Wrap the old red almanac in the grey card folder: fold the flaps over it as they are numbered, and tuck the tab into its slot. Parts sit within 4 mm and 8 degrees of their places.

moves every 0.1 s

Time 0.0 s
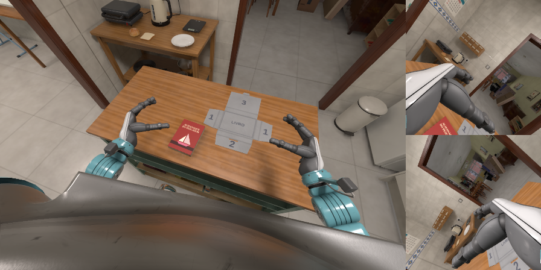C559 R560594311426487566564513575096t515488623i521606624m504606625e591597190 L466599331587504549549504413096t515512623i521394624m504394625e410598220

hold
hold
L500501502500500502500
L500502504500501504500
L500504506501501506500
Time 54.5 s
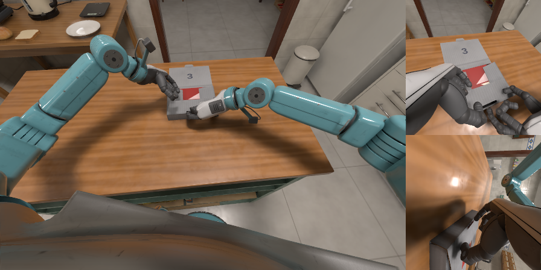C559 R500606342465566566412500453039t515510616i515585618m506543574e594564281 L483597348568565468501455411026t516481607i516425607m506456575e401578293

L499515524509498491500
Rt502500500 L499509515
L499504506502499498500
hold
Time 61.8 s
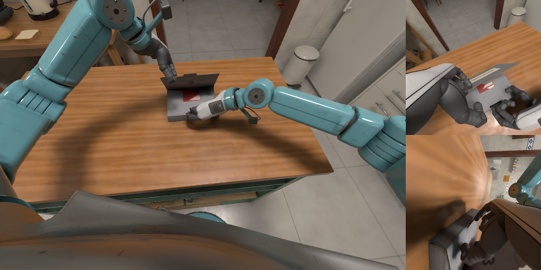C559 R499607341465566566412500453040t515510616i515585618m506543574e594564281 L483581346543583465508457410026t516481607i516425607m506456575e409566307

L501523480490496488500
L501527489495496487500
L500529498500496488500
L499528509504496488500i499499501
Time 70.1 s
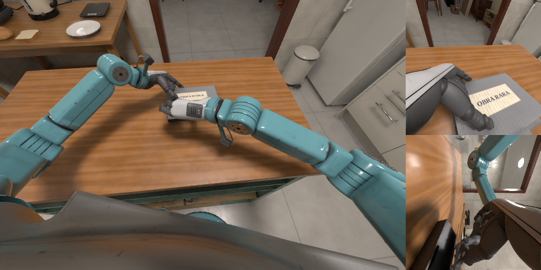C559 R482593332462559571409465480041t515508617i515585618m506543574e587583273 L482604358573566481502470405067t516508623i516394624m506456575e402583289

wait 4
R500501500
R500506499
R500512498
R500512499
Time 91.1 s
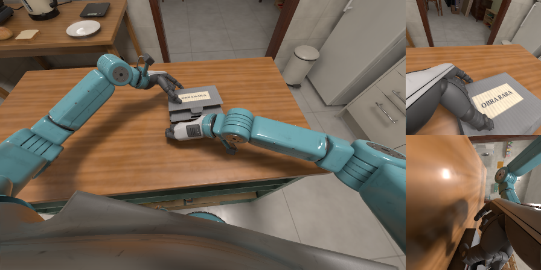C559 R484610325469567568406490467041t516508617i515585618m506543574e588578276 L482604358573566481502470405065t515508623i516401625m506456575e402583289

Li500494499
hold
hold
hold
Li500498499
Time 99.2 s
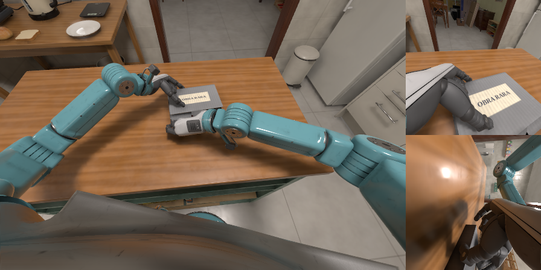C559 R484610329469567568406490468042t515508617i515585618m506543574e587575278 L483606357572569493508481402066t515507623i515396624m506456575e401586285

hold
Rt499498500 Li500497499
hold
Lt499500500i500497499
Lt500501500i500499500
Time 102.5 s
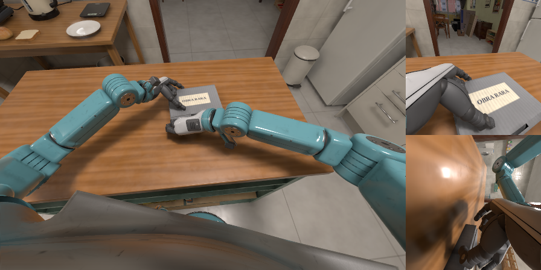C559 R484610330469567568406490468046t515504616i515585618m506543574e587575279 L484607356571570501509493401068t518508623i515394623m506456575e400588281

Lt493499500i500508502
Rt496497500 Li500509503
Rt496496500 Lt493499500i500511503
Lt492498500i500512503
Li500513503
Rt496496499 Li501513503
Rt496495499 Lt492498499i501514503
hold
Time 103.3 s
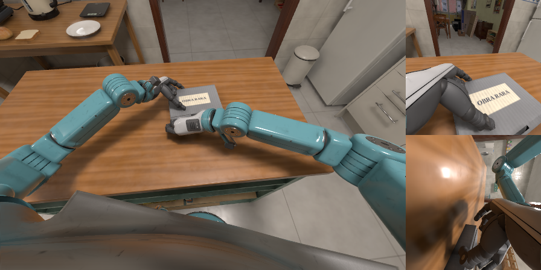C559 R484610329469567568406489468046t515503616i515585618m506543574e587575279 L484607356571570502509493401068t517509623i515396624m506456575e400588281

Lt491497499i501514503
Rt496495499 Lt491497500
Rt496495499 Lt490497500
Rt496494499
Rt496494500
Rt496493500
Lt490496500
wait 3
Lt489497499
hold
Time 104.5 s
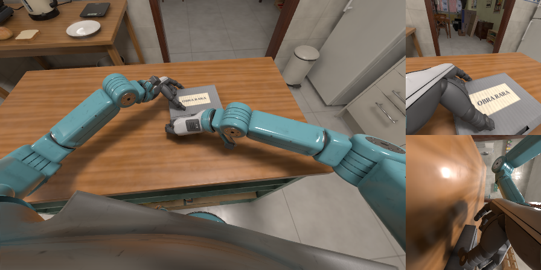C559 R484610329469567568406489468049t515501616i515585618m506543574e586575279 L484607356571570502510492401068t516509623i515397624m506456575e400588281

hold
hold
hold
Lt489496500
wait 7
L501504497
R501500504 L502504496
L502504495
R501501505 L502505494t490497499
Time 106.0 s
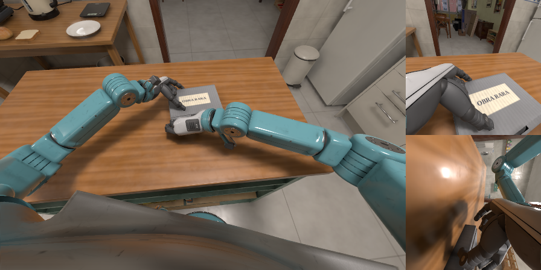C559 R484610329469567568406489468049t515501616i515585618m506543574e586575279 L484606356571570502510492401067t515508623i515396624m506456575e400588281

Rt495495499
Lt491498499
Lt490498499
Lt491499499
Rt494494499 Lt492499500
hold
R502500503 L502503496t493499500i501515504
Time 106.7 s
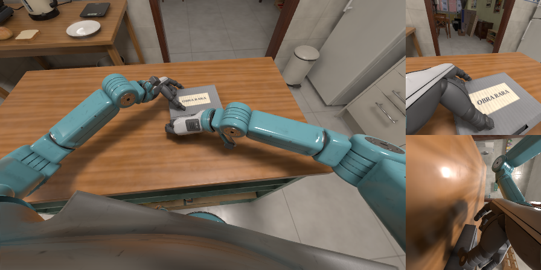C559 R484610329470567568406489468049t515501615i515585618m506543574e586576279 L483607356571570501509492401067t516508623i515395623m506456575e400588280

R502500501 L501500497t493499499
R502499499t494495499 L500495499e496495502
R501498495t494498500 L499491501
R503493494 L494487501
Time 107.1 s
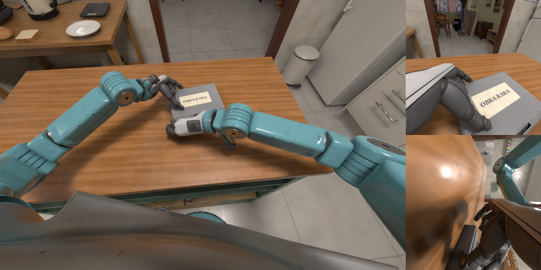C559 R485610328470567568406490468054t513495615i515585618m506543574e587576277 L483605356571571501509493401063t511507622i515401626m506456575e399587281

R510483496 L482479498t501500500
R518474499t499502501 L471472495t504504501i500501500
R525473500t504508502 L466470493t505505501i499489498
R531474502t505510502 L466471493i499486497
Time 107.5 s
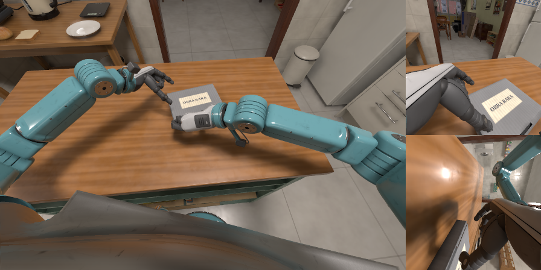C559 R492601327469567568406490468051t511498616i515585618m506543574e595570277 L472594354571570502509493401065t513511623i516405627m506456575e389578279

R537478504t504510501 L466471493t502502500
R542482507e533478488 L471475494
R544485508 L484485497i500498499
R545485509
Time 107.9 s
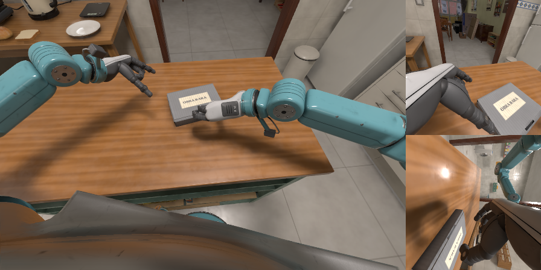C559 R507593329469567568406490467042t515508617i515585618m506543574e609560272 L461584352571570502509494401071t515512623i515396624m506456575e380567275

R545484509 L500500500
R539486507 Li500497499
R522493504
hold
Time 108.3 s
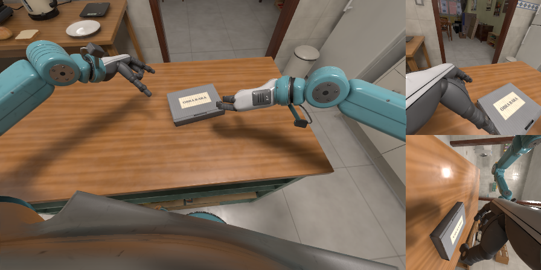C559 R524587332469567568406490467041t515508617i515585618m506543574e617555265 L461584352571570502509494401071t515512623i515397625m506456575e379566275

hold
R499500500
hold
hold
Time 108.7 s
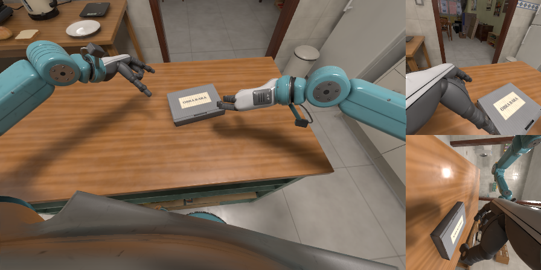C559 R524587332469567568406490467041t515508617i515585618m506543574e617555265 L461584352571570501509493401071t515512623i515396624m506456575e379566274

hold
hold
hold
hold
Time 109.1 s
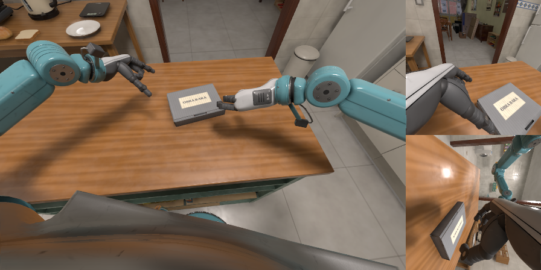C559 R524587332469567568406490467041t515508617i515585618m506543574e617555265 L461584352571570501509493401071t515512623i515396624m506456575e379566274

hold
hold
hold
hold
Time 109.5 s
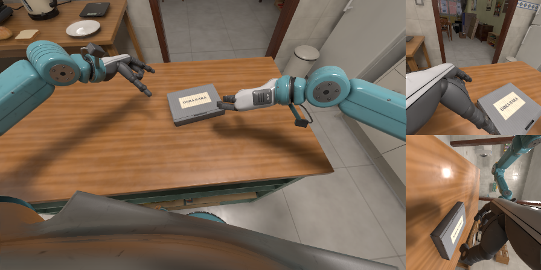C559 R524587332469567568406490467041t515508617i515585618m506543574e617555265 L461584352571570501509493401071t515512623i515396624m506456575e379566274

done
